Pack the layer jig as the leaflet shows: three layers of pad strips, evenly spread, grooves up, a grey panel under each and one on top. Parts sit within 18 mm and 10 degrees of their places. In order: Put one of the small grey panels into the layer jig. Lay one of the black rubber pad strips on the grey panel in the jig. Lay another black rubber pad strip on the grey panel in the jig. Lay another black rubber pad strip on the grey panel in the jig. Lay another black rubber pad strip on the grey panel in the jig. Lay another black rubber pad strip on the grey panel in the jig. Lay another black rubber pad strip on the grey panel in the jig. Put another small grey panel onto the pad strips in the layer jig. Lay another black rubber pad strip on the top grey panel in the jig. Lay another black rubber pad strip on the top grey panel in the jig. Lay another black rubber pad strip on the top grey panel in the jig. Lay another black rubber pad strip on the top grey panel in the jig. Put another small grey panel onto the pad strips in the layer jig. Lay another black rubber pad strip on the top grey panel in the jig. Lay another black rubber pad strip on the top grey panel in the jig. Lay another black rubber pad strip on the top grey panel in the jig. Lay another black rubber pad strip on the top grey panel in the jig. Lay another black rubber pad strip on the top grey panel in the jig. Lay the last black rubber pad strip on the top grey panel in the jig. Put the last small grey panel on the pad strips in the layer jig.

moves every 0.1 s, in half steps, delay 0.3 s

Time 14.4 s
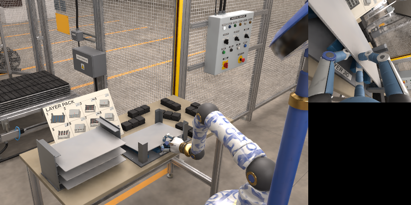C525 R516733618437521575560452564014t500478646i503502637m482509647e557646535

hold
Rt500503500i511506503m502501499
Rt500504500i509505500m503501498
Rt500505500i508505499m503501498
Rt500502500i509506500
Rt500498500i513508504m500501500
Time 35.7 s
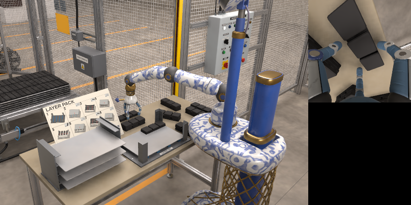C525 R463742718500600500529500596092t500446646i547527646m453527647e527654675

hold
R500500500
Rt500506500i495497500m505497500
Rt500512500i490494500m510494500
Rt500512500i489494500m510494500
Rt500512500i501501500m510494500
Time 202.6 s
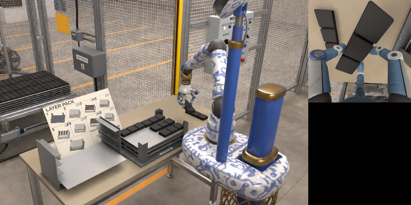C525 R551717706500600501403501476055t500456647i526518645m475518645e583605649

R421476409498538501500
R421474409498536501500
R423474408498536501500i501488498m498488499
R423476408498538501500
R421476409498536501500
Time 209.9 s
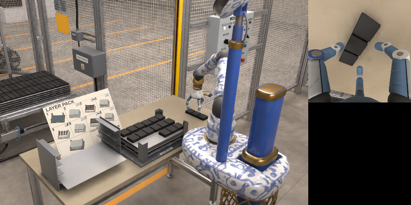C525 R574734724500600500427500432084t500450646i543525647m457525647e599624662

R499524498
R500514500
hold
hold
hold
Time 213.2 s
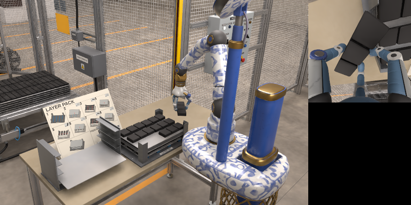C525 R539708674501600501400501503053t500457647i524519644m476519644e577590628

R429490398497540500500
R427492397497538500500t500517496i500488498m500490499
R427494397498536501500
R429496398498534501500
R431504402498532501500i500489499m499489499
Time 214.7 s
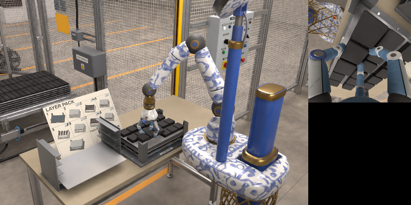C525 R496714612501600500432500573053t500456647i524517644m476517645e549591610

R493522490500498503500
R492528493
R498530497
R499526498
R500518500
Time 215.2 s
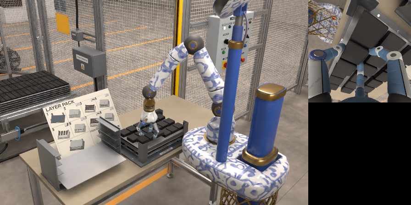C525 R495718611500600500431500573053t500456647i524517644m476517645e547592611

R500508500
hold
hold
Rt500509499i500496500m500497500
R500498500t500500499i499500500m501500500
R500496500t500499500i501500500m499500500
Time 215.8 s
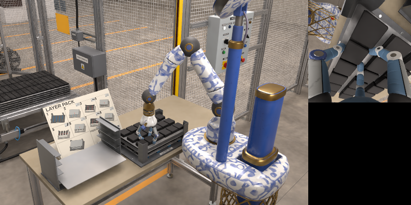C525 R494723611500600500431500572053t500456647i524517645m476517645e543595612

R500496500t500499500i502500500m498500500
R500494500t500499500i503500500m497500500
R500490500t500499500i504501500m496500500
R501484502t500495500i513505501m486505501
R501474502t500495500i517505501m483506501
R500458500t500497500i512504501m488504501
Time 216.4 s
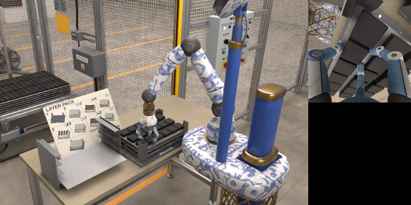C525 R494722611499600500431500572059t500451647i526519645m475519645e544595611

R500444500t500501500i505501501m495501501
R500442500t500504500
R500448500t500505499
R500460500t500504500
R500472500
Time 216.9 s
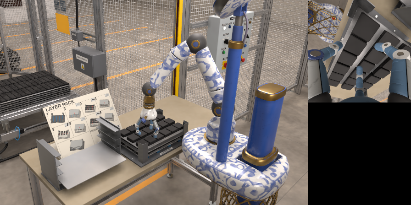C525 R494711611499600500431499572082t500448647i541524646m459524646e550590609

R500486500
hold
hold
hold
B499501500
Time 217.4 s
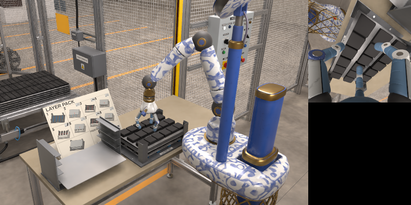C525 R494703611499600500431500572078t500453647i541524647m459523647e556587606

B496503500
B492506500
B489509500
B487511500
B484513500
B481516500
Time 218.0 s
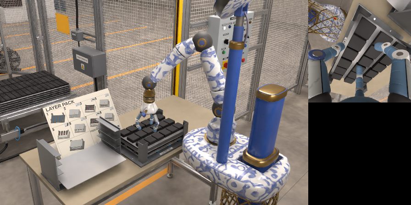C525 R495703608499600500431500572078t500453647i541524647m459523647e556587604

B478518500
B475520499
B473522499
B471523500
B470525500
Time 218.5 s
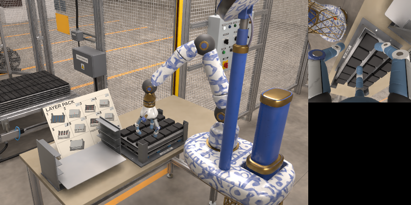C525 R495703595499600500431500572078t500453647i541524647m459523647e557587592

B468527500
B466528500
B465528499
B464529499
B463530500
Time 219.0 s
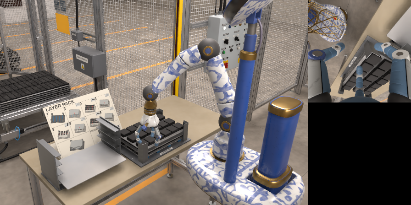C525 R496703573499600500431500573078t500453647i541524647m459523647e558587571

B462531500
B462531500
B463530500
B463530500
B464530499
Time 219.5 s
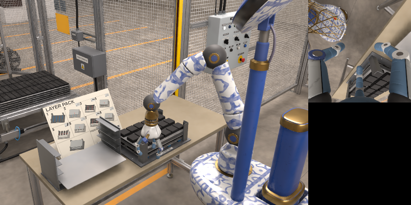C525 R498703547499600500431500573078t500453647i541524647m459523647e559587545

B464529499
B466528500
B467527500
B468526500
B470524500
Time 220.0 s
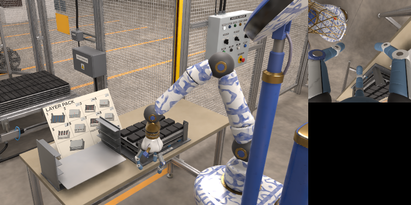C525 R499703521499600500431500573078t500453647i541524647m459523647e561587519

B473522499
B475521499
B477519500
B479517500
B483514500
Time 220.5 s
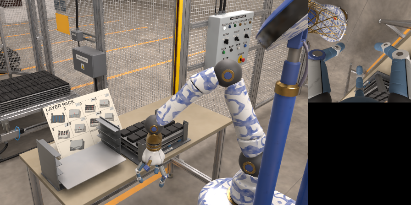C525 R500703501499600500432500573078t500453647i541524647m459523647e562587497

B486512500
B488509500
B491507500
B494505500
R500500503
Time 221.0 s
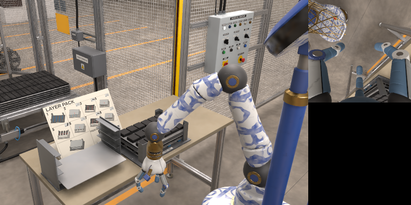C525 R501703488499600500432500573078t500453647i541524647m459523647e562587484

hold
hold
hold
R490506513496510508500t500502500i499499500m502499500
R476514528492520516500t500507500i494496500m506497500
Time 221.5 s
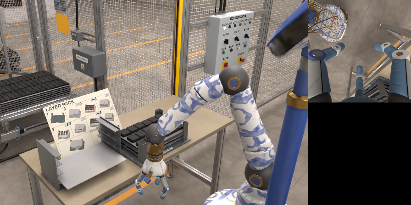C525 R501703485499600500432500573078t500453647i541524647m459523647e563587480

R464522542488530524500t500512500i490494500m511494500
R452526552486540531500t500512500i489494500m511494500
R445530560488546534500t500513500i489494500m511494500
R443534564494550535500t500511500i489494500m510494500
R440536563502552536500t500505499i495497499m505497499
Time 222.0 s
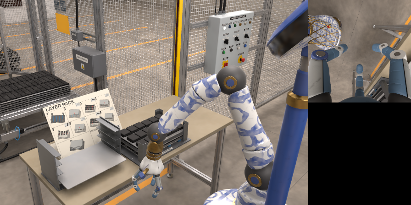C525 R494707492485599494446497584062t500462647i534520647m466519647e562588484

R437536563509554536500t500502500i498499500m502499500
R437536563515552536500t500502499i498499499m502499499
R436538561522548536500t500507498i492495497m508495497
R438538560531544537500t500502500i498499500m501499500
R436536561536540538500t500502499i497498499m503498499
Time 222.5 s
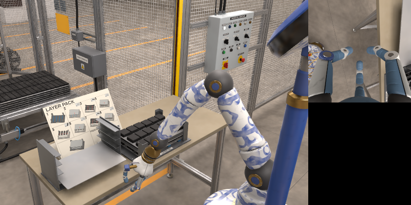C525 R477716510455589509493487599039t500473647i524514647m476514646e554595492

R438534560542534538500t500498501i502501501m498501501
R439536559546530540500t500498501i502501501m499501501
R441536555547522539500
R446536551546514538500m499501501
R457530543541508534500
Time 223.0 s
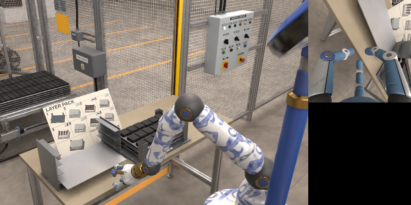C525 R459726528439561551536465586031t500476646i520512646m480511645e529611479

R465524534535504529500
R474518522526502521500
R484512515518500514500
R492506506
hold
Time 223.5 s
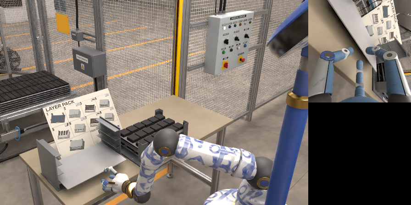C525 R446733541433520572557452566034t500475647i522513646m478513647e511643475

R500500500501500502500
hold
hold
R488506514
R476514528
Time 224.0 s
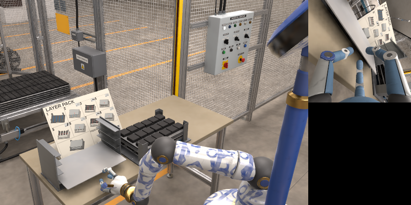C525 R445734543433512573560451563034t500475647i522513646m478513647e510651476

R471514535500498500500
R471510535
R473506531
R475502527
R480498523
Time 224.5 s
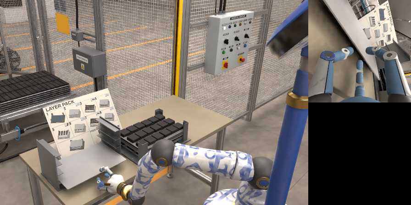C525 R439736549432512573559450563034t500475647i522513646m478513647e509656479

R483498518
R490498510
hold
hold
hold
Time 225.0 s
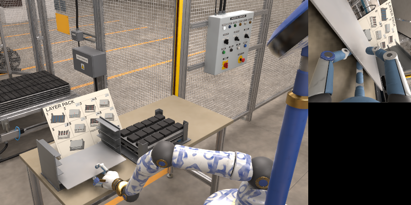C525 R433737555432512573559450564034t500475647i522513646m478513647e510660483

Rt500504500i491495501m505497500
Ri483490491
Ri483490491
Ri483490490m503498500
Ri485491488m503498499
Rt500501500i485491487m505498499
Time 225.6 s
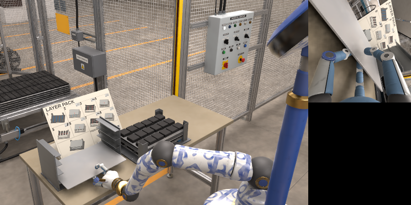C525 R433737555432512572559450564024t500478647i514508646m481511647e510660483

Rt500503499i485492487m506500498
Rt500505499i485493487m508502498
Rt500507498i485493487m509503497
Rt500508497m510505497
Rt500509496m511506496
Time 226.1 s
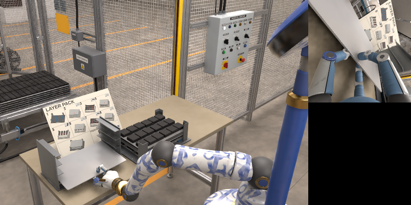C525 R433737555432512572559450564015t500477647i503501638m482508647e510660483

hold
R502498499
R508488491
R519478478500502500500
R537482457e496462465
R556492438t500499501m502499500
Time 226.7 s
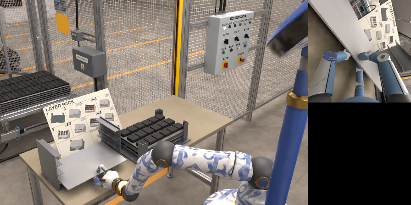C525 R433737555432512572559450564014t500479646i503503638m482510647e510660483

R571496421t500498501m504499500
R580498414m506499500
R580498417m510502499
R570498424t500505498m513505497
R557494439t500508497m516508495e500490460
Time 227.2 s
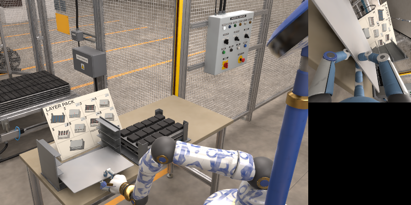C525 R446733541432513573559451564015t500477648i502502637m480507647e510650475

R543486454
R533460475
R524430492t500504499m503502498
R518406504t500506498m504503497
R517394512t500507497m506504496
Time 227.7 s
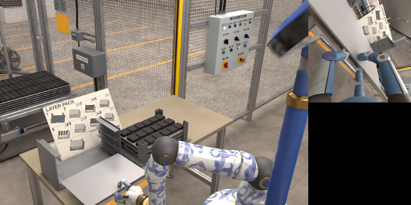C525 R463732523432513573559450564015t500477647i502502637m482508648e510644465

R527406525t500509496m511506495
R540428540t500510495m515507495
R560452560m518507496
R577474575e517482542
R589490583e507500552
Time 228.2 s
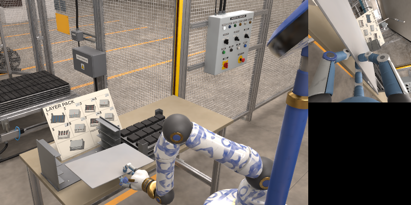C525 R470709524433513573559450564016t500478647i501503636m479508646e520621465

R591496584e504510565
R593500585e505516572
R592500588e510522576
R592500588e514524578
R593498585e518526579
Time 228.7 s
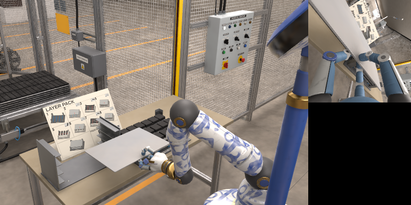C525 R488702542433513573559450563015t500480646i502504637m482510647e525615478

R593500585e523528580
R591500587e529530581
R583500595e534530577
R570500602e536530571
R541502607e531530557
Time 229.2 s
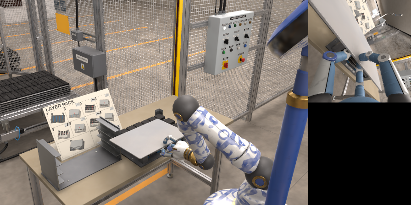C525 R516702568433512573559450563015t500480646i502504637m482510647e529622499

R511502610e523528543
R476504607e512526529
R450504596e502524516
R441504578e496522508
R446502561e495520506
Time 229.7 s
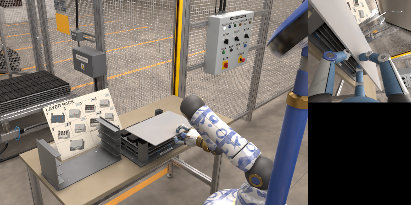C525 R531702596432512573559450563015t500480646i503504637m482510647e538630517

R459500542e495514504
R471500527e496510501
R484500512
hold
hold
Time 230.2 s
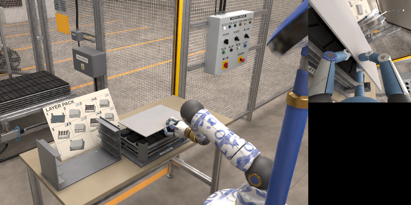C525 R518703617432512573559450563015t500480646i503504637m482510647e538636521

R497498500
R497502500
R498512501
R498524501499502498500
R498530501496502498500
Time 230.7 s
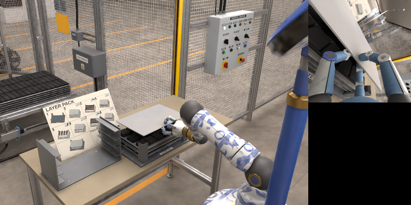C525 R516704618433512573560450563015t500480646i503504637m482510647e538637521

R499530498496502498500
R500528500498500497500
R500526500498500497500
R500524500495500496500
R500518500e494512499
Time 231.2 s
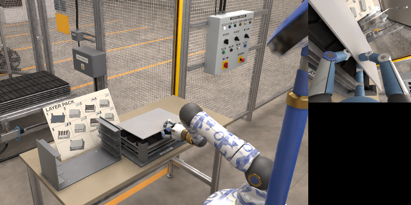C525 R516710619434515574560451563015t500480646i503504637m482510647e537640522

R502510499499500498500
hold
hold
hold
Rt500499501i503502503m502499500
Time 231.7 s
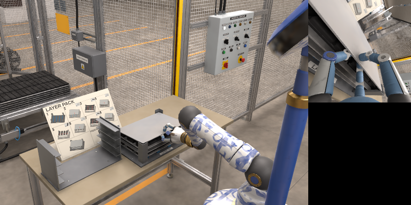C525 R516716619434519573558451565015t500480646i503504637m482511647e537644523

Rt500498502i509505502m503498500
Ri508505499m504497499
Ri508505498m505497498
R500500500t500501499i511506501
Ri513508504m502500499
Ri510506504m499503500
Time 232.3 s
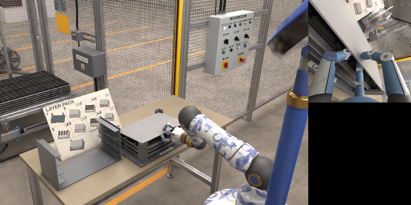C525 R516716619434519573558451565019t500478648i509508638m484509647e536644523

Rm497505501
Rm494506501
Rm494506501
Rm495503501
Rm500499501
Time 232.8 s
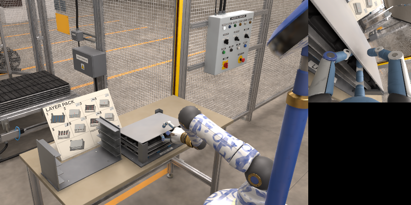C525 R516716619434519573558451565029t500479647i523516641m485509646e536644523

Rm503496500
R504500495t500501500m504496499
R510500490m503497499
R512500489
R512502489
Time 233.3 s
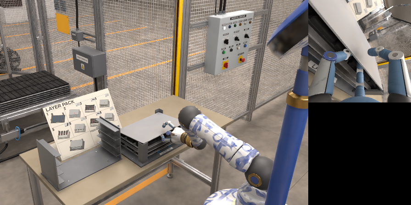C525 R516716619434519573558451565033t500479647i523516641m480512648e536644523

R510508487m501500500
R509512488
R510516490
R510516490
R515512486
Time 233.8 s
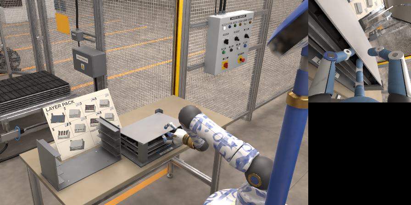C525 R519717615434519573558451565030t500479647i523516641m483510647e537643523

R517506482t500499500
R512502489i500499502
Ri500498504
Ri499497504
Ri499498503
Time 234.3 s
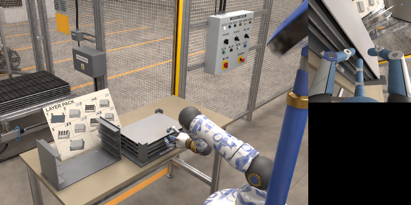C525 R522720612434519573558451565030t500479647i523516641m483510647e537645523

R500496497t500495500i499498502m494503500
R510488487t500489500i504502501m489506500e498490494
R523478475t500485500i509505501m485509500e497480490
R538464461t500483500i514508500m484509500e500466487
R545452450t500485500i514508500m485509500e503454485
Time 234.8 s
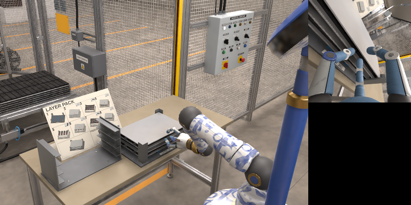C525 R523720611434519573558451565031t500477647i523514646m482510647e537644523

R549450445e509452486
R550452447e510456487
R544458456e513460490
R535466463e508470491
R527476472
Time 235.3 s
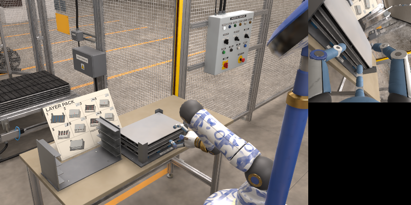C525 R533710600435519573558451565074t500455647i539523647m461522647e537634520

R517482482
R510490493
hold
hold
hold
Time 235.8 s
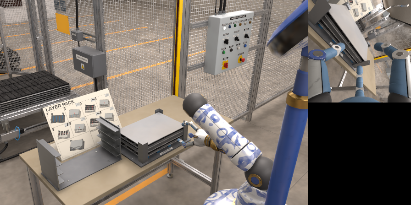C525 R542702591435519573558451565078t500453647i540524647m459524647e540627517

hold
hold
hold
hold
hold
